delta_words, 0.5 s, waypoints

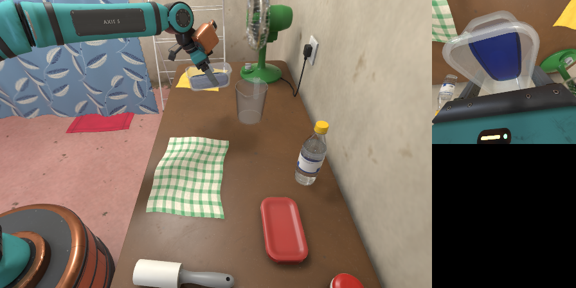R -33 415 784, 43 90 8, -17 0 98, 90. Camera 601, -4 70 72, 100 5 0

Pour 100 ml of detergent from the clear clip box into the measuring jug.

R right 9 up 8 away 1 cw 5 close 10
